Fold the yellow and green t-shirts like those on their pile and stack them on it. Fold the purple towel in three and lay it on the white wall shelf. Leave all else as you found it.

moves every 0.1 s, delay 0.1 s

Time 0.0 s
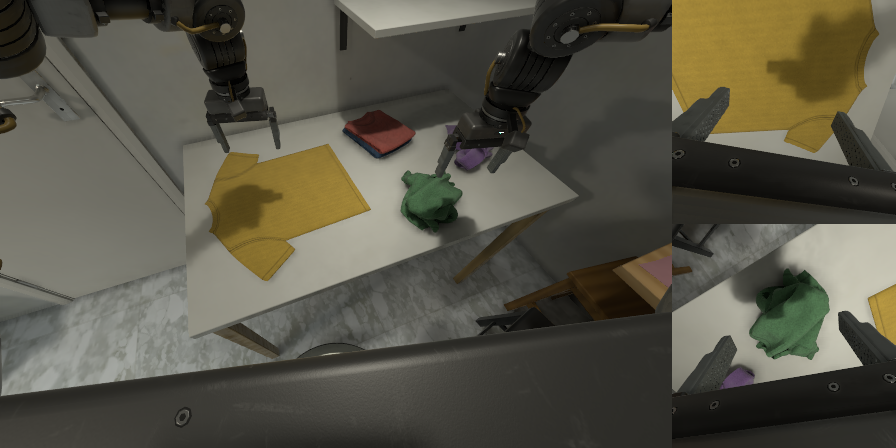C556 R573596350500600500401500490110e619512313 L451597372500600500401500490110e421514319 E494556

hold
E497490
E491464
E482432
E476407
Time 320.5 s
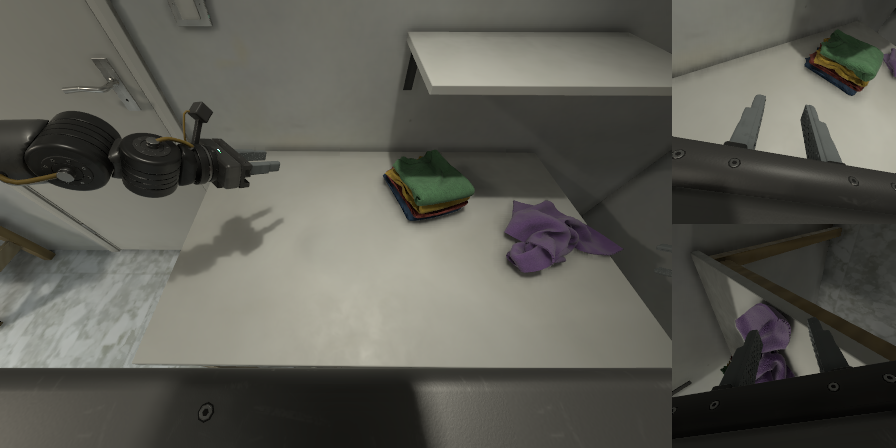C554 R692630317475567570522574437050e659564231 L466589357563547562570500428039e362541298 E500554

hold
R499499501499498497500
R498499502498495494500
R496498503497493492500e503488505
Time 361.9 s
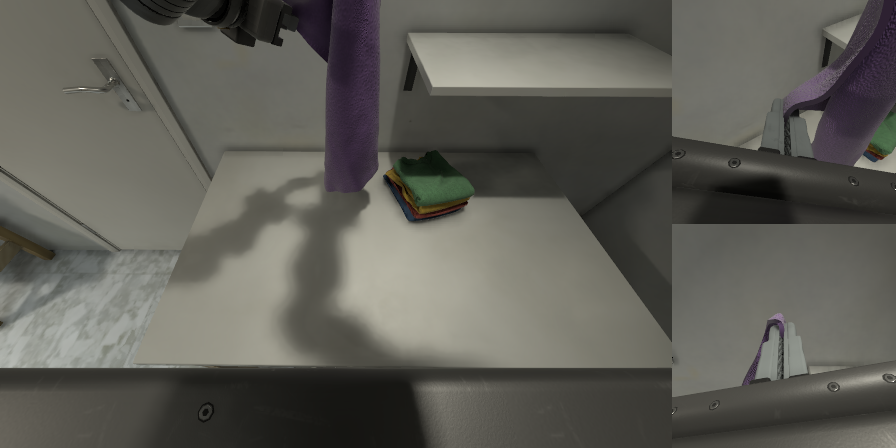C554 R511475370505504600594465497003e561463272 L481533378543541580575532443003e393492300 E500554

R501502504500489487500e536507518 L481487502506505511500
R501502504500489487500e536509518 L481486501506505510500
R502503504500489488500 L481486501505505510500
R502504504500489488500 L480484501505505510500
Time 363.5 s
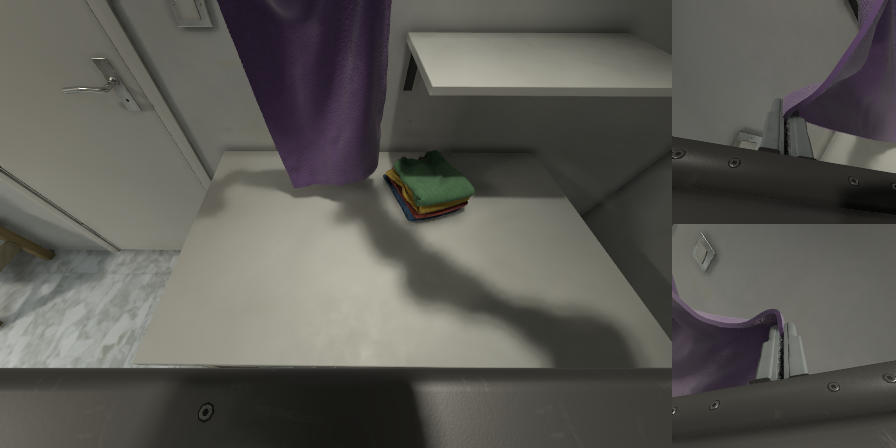C554 R514485377452521585533415540003e600477286 L453504380542540581523582447003e379488281 E500554

R501511504500489487500 L491478500506505511500
R501511503500489488500 L492480500505504510500
R501510503500490489500 L493482500505504509500
R501509502500492491500 L495485500504504507500
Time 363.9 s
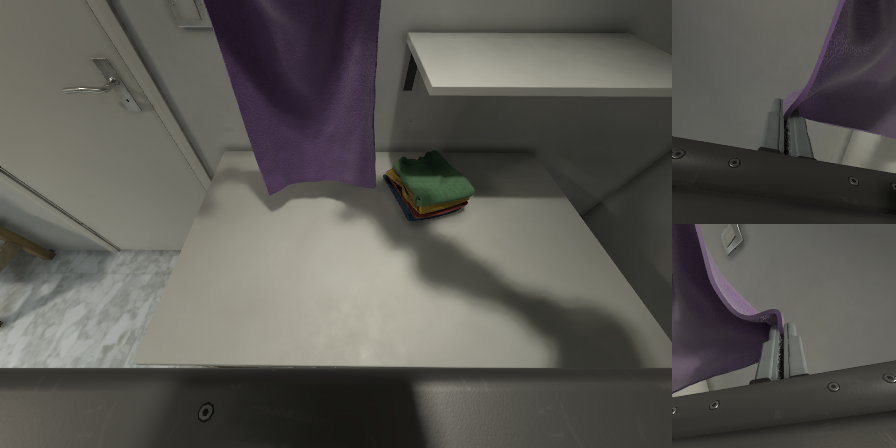C554 R514490379444532576509410543003e602479288 L449495380542540581505588454003e380485279 E500554

R501506502500494493500 L496489499503503506500
R500503501 L497494499
R500501500
L500499500
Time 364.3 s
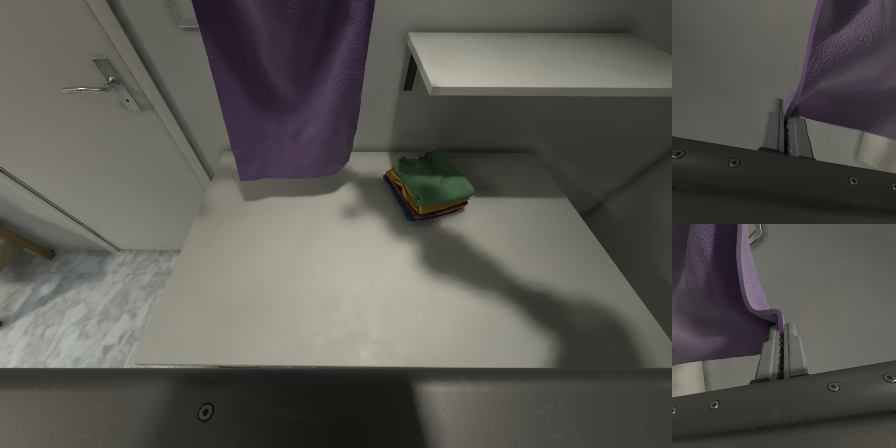C554 R515492379442535573501410544003e602480288 L448492380542540581499590456003e381484278 E500554

hold
R500499500500500499500
hold
hold
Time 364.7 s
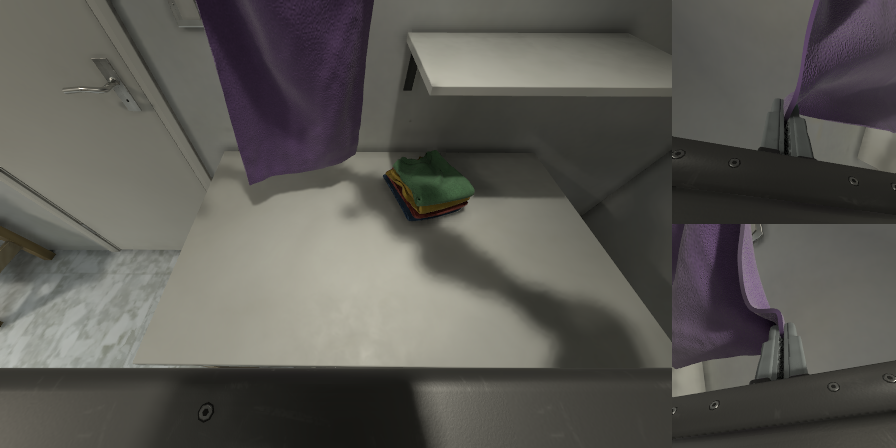C554 R515492379442535573500410544003e602479288 L448492380542540581500590456003e381484278 E500554

R500500499500500500500
hold
hold
hold
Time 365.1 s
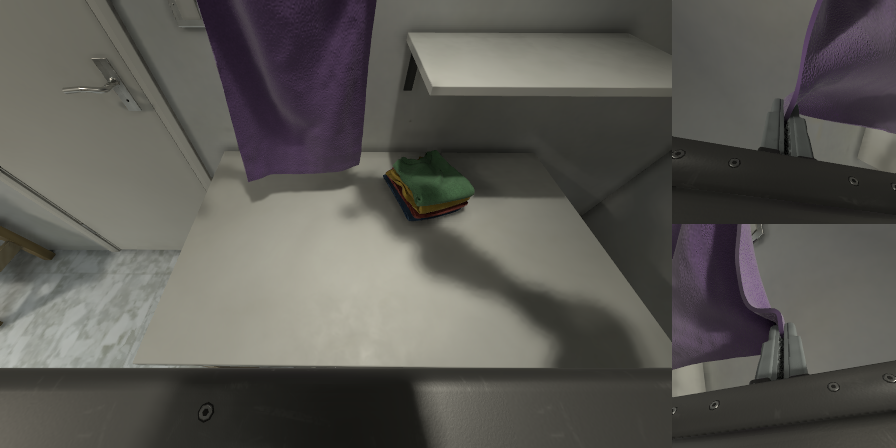C554 R515492379442535573500410544003e602479288 L448492380542540581500590456003e381484278 E500554

hold
hold
hold
hold
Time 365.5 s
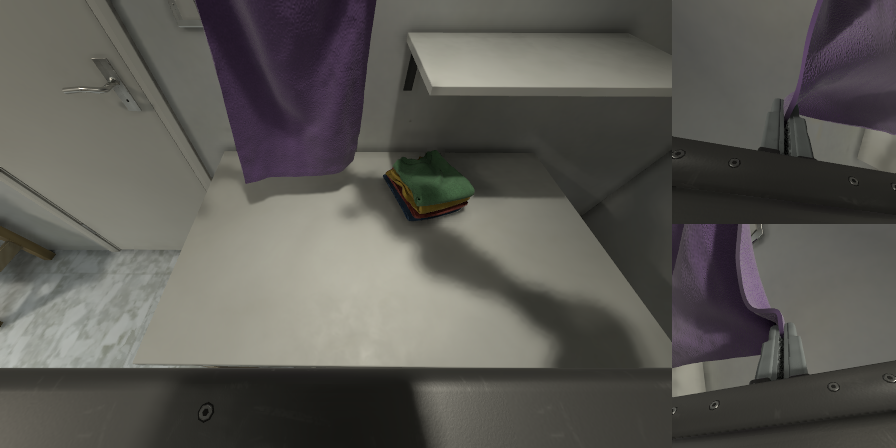C554 R515492379442535573500410544003e602479288 L448492380542540581500590456003e381484278 E500554

hold
hold
hold
hold
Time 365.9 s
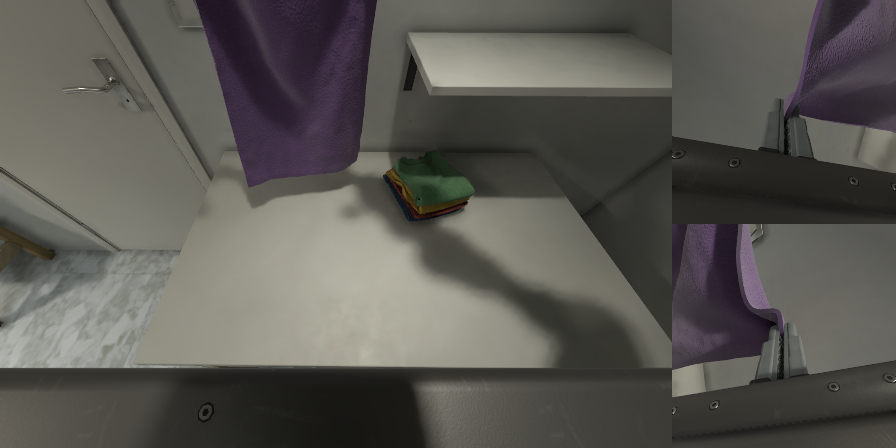C554 R515492379442535573500410544003e602479288 L448492380542540581500590456003e381484278 E500554

hold
hold
hold
hold
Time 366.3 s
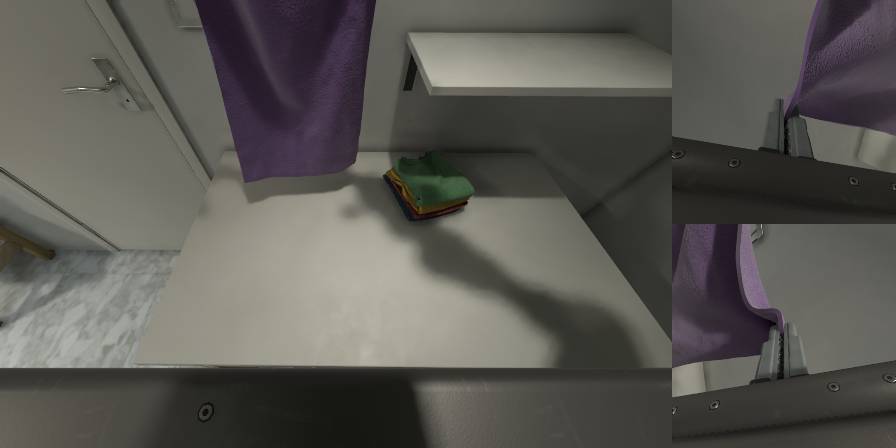C554 R515492379442535573500410544003e602479288 L448492380542540581500590456003e381484278 E500554

hold
hold
hold
hold
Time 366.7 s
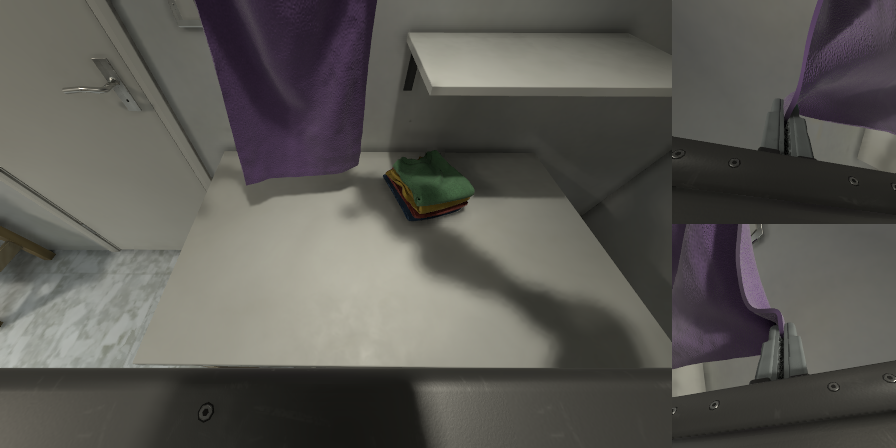C554 R515492379442535573500410544003e602479288 L448492380542540581500590456003e381484278 E500554

hold
hold
hold
hold
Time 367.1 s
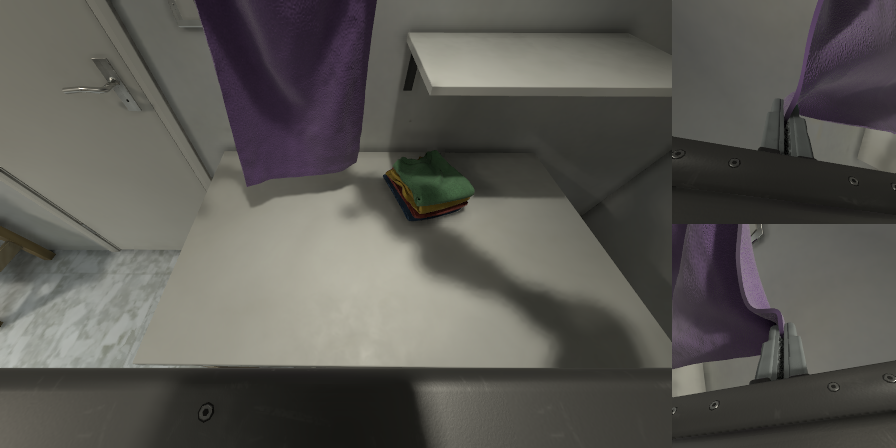C554 R515492379442535573500410544003e602479288 L448492380542540581500590456003e381484278 E500554

hold
hold
hold
hold
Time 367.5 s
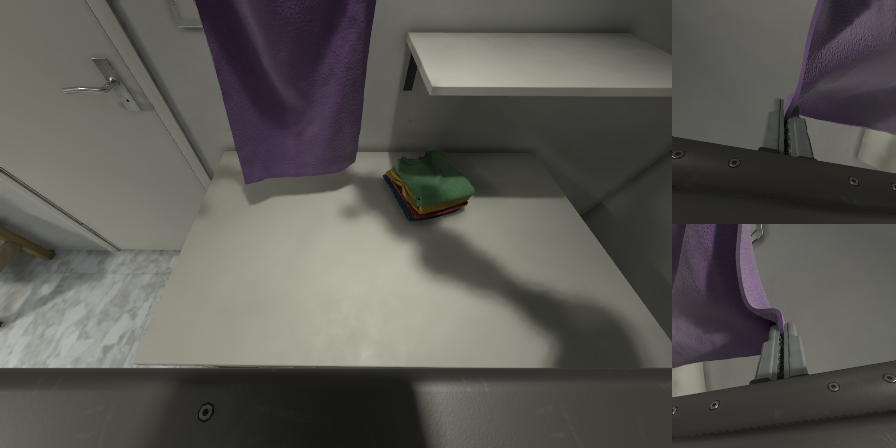C554 R515492379442535573500410544003e602479288 L448492380542540581500590456003e381484278 E500554

hold
hold
hold
hold
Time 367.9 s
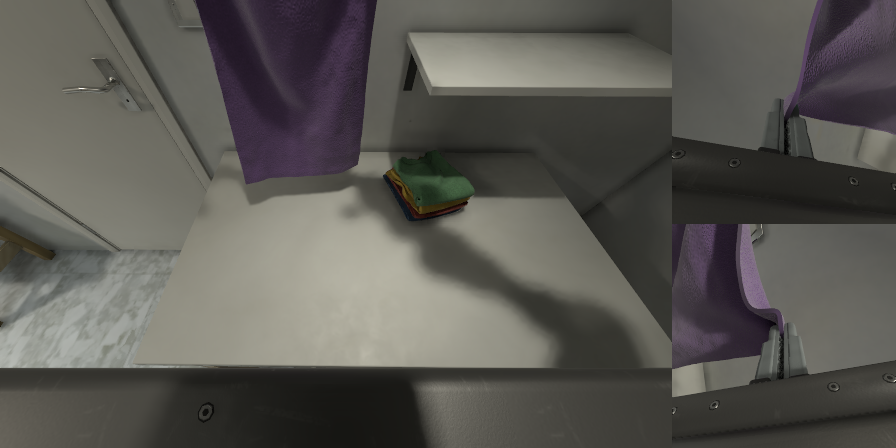C554 R515492379442535573500410544003e602479288 L448492380542540581500590456003e381484278 E500554

hold
hold
hold
hold
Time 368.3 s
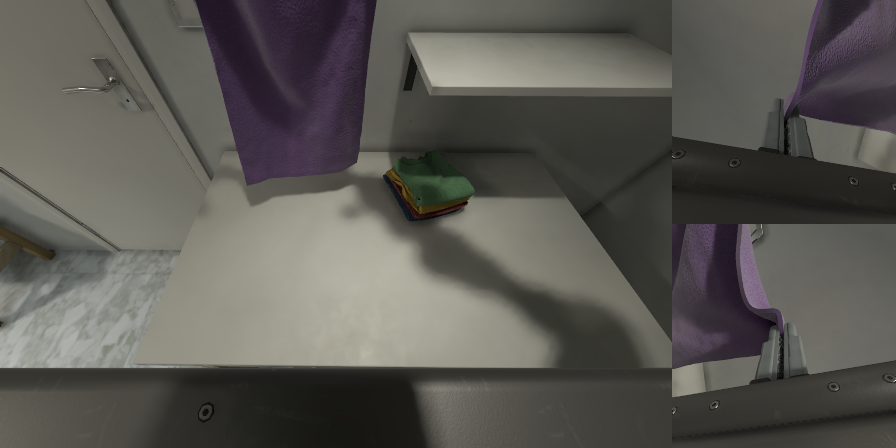C554 R515492379442535573500410544003e602479288 L448492380542540581500590456003e381484278 E500554

hold
hold
hold
hold
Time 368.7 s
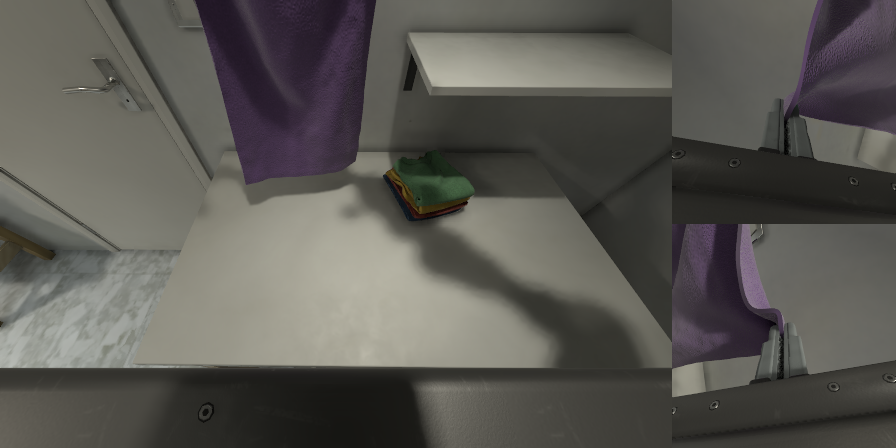C554 R515492379442535573500410544003e602479288 L448492380542540581500590456003e381484278 E500554

hold
hold
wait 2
R500500500 L500500500
R499501504 L497501503
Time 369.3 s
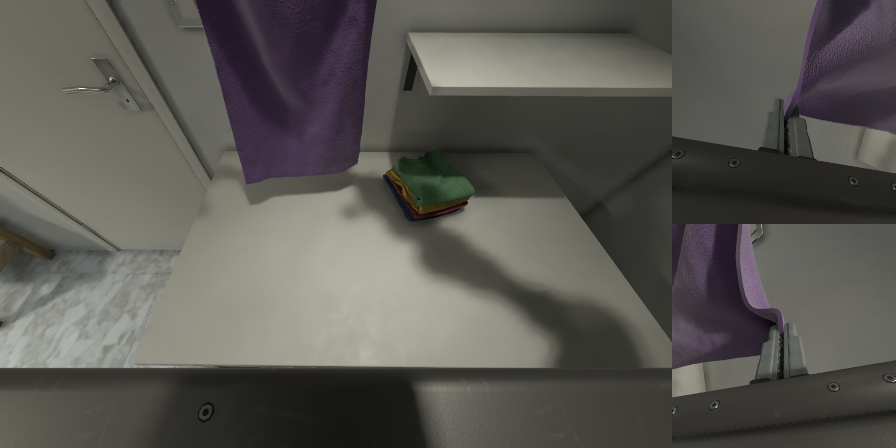C554 R515492379442535573500410544003e602479288 L448492380542540581500590456003e381484278 E500554

R497503508499501499500e492498503 L494503508
R495505512e489498505 L490504512
R494505514499502499500 L488505515500499501500
R494506516 L486506516499499501500
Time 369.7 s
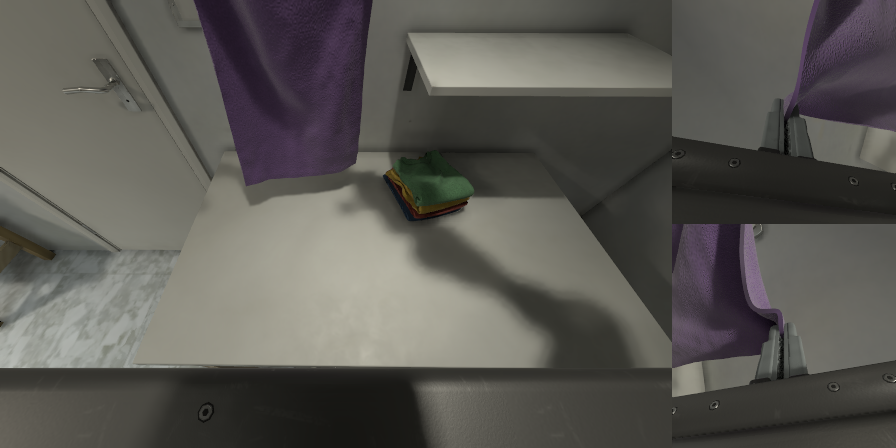C554 R513494384444537574500411545003e598479290 L444494385541541582499589455003e381486280 E500554

R494506516499502499500 L488506516499499501500
R495507517 L489506517499499501500
R495507517499501499500 L490507517499499501500
R497508517499501499500 L491508517499499500500
